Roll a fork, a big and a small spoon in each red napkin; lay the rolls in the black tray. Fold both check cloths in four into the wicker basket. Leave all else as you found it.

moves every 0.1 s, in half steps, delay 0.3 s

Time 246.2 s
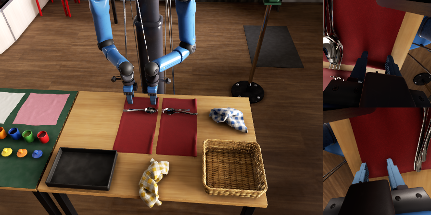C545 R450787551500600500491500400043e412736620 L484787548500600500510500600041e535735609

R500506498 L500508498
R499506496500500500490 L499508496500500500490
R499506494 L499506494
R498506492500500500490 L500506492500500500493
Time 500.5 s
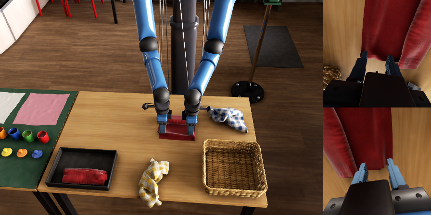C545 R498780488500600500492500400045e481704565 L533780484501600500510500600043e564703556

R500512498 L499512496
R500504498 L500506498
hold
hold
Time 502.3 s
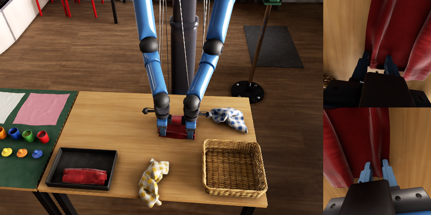C545 R498787488500600500492500400024e482702562 L533788484500600499510501600037e563702553

R500504508 L503506512502500500490
R502504508500500500495 L503506512502500500491
R500504508 L502508510502500500493
R499506506 L502508508
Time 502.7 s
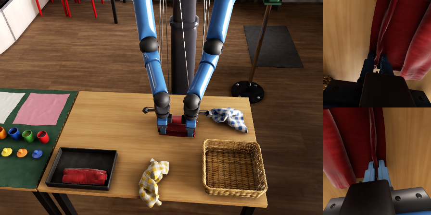C545 R498787490500600499492499400008e482703564 L533788485500600499510501600017e563702554

R499506504 L502506508
hold
hold
hold
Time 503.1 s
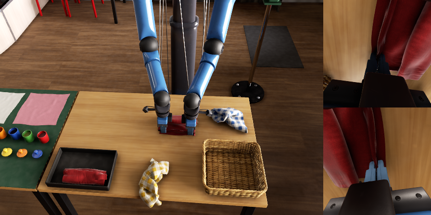C545 R498787491500600499492499400006e482704565 L533788487500600499510501600007e564703556

hold
R499498506498500500500 L501500506498500500500
R500492508494500501500 L502492510494500499500
R500482510488500501500 L501478512488500501500
R501472512485500499500 L501468514484500502500
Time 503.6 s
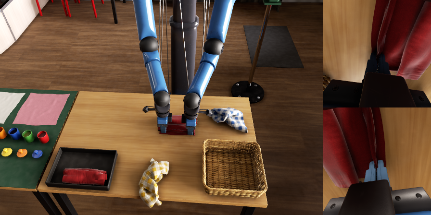C545 R498787491500600499492499400006e481704565 L533787487500600499510501600007e564703556

R502470516484500500500 L501468520482500500500
R500474518482500502500 L501472522480500501500
R501482520480500503500 L502478524478500503500
R501484522480502501500 L501484529478500503500
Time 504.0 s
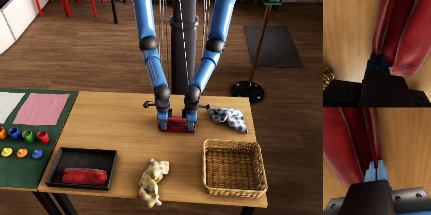C545 R498782494500599488492488401006e480708577 L533782490499599487510513599007e568708568

R502486524480500501500 L504490532480500501500
R502490526480500501500 L504492532482500500500
R502496526482500500500 L502498533482500502500
R503500528484500502500 L502506534484500502500
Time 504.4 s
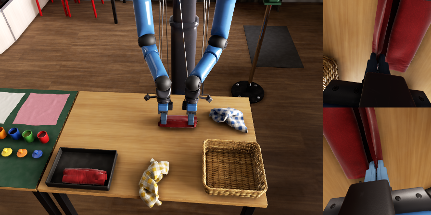C545 R499778498498597475492474404006e478711587 L534778496498596473509527596007e573711579

R501504529484500502500 L504512534486500501500
R500506527485500499500 L501514531488502501500
R501506522488500501500 L502512526490502500500
R503506520490500500500 L504510524492500500500
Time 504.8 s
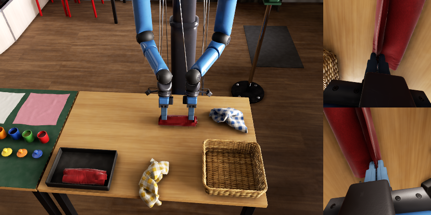C545 R499778504497592461492461408006e474712600 L535778503496592461509539591007e580712591

R502506516492500500500 L500508518494500499495
R500504510 L500506510496500501500
R499502504498500500500 L501504506498500500500
R498500500
